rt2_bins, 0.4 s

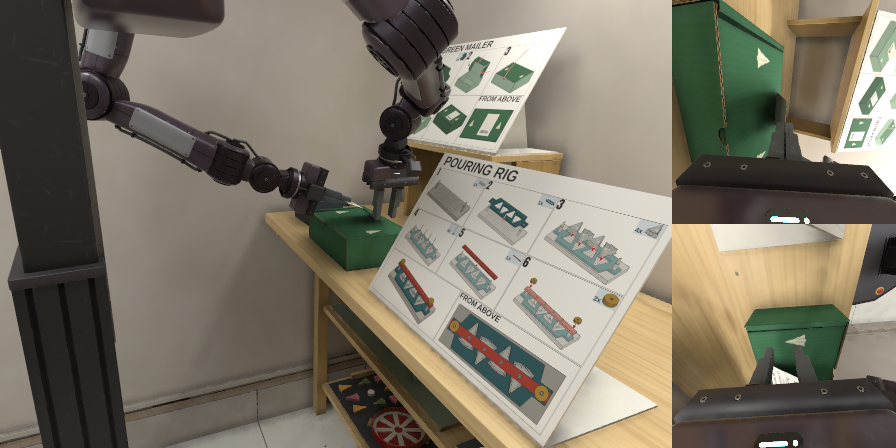R 498 -17 119, 7 25 -97, -99 15 -4, 28. L 459 87 128, 93 -13 -34, 33 -6 94, 0. Base. Camera -75 -734 357, 51 81 -28, 85 -52 3

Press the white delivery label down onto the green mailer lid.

0 128 128 128 128 128 128 190 121 129 104 128 128 128 254 128 128 128
